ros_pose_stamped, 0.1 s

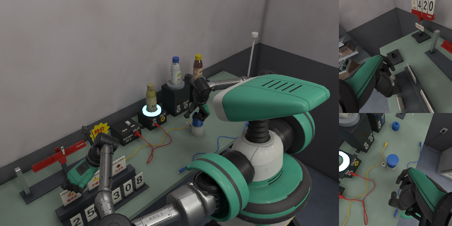R 460 -128 182, 31 44 -84, -3 -88 -47, 15, tips 18 26 106, 17 68 108, 7 43 74, -10 41 66, -22 39 60. L 469 445 182, 29 0 -96, 1 -100 0, 14, tips 18 -26 106, 17 -68 108, 6 -43 74, -10 -40 66, -21 -39 60. Base. Camera -284 688 1012, 60 -55 -58, -68 -73 -1
right_pose: {position: {x: 0.4599, y: -0.1284, z: 0.1820}, orientation: {x: -0.959, y: 0.053, z: -0.149, w: 0.236}}
right_gripper: {position: 0.0147}
right_thumb: {thumb_x: 0.0178, thumb_y: 0.0260, thumb_z: 0.1064}
right_index: {index_x: 0.0174, index_y: 0.0681, index_z: 0.1078}
right_middle: {middle_x: 0.0066, middle_y: 0.0434, middle_z: 0.0744}
right_ring: {ring_x: -0.0101, ring_y: 0.0407, ring_z: 0.0656}
right_little: {little_x: -0.0216, little_y: 0.0389, little_z: 0.0595}
left_pose: {position: {x: 0.4685, y: 0.4454, z: 0.1821}, orientation: {x: -0.989, y: -0.006, z: -0.146, w: 0.000}}
left_gripper: {position: 0.0143}
left_thumb: {thumb_x: 0.0176, thumb_y: -0.0263, thumb_z: 0.1058}
left_index: {index_x: 0.0174, index_y: -0.0679, index_z: 0.1076}
left_middle: {middle_x: 0.0064, middle_y: -0.0433, middle_z: 0.0742}
left_ring: {ring_x: -0.0096, ring_y: -0.0399, ring_z: 0.0665}
left_little: {little_x: -0.0210, little_y: -0.0392, little_z: 0.0598}
base: {forward: 0.0000, left: 0.0000, turn_left: 0.000}

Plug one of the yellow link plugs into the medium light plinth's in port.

right_pose: {position: {x: 0.4597, y: -0.1296, z: 0.1819}, orientation: {x: -0.959, y: 0.053, z: -0.149, w: 0.236}}
right_gripper: {position: 0.0148}
right_thumb: {thumb_x: 0.0177, thumb_y: 0.0258, thumb_z: 0.1064}
right_index: {index_x: 0.0174, index_y: 0.0681, index_z: 0.1077}
right_middle: {middle_x: 0.0066, middle_y: 0.0434, middle_z: 0.0745}
right_little: {little_x: -0.0214, little_y: 0.0388, little_z: 0.0596}
left_pose: {position: {x: 0.4683, y: 0.4443, z: 0.1827}, orientation: {x: -0.989, y: -0.006, z: -0.146, w: 0.001}}
left_gripper: {position: 0.0149}
left_thumb: {thumb_x: 0.0176, thumb_y: -0.0268, thumb_z: 0.1064}
left_index: {index_x: 0.0170, index_y: -0.0677, index_z: 0.1074}
left_middle: {middle_x: 0.0064, middle_y: -0.0433, middle_z: 0.0743}
left_ring: {ring_x: -0.0096, ring_y: -0.0398, ring_z: 0.0665}
left_little: {little_x: -0.0217, little_y: -0.0393, little_z: 0.0593}
base: {forward: 0.0059, left: -0.0575, turn_left: -0.001}
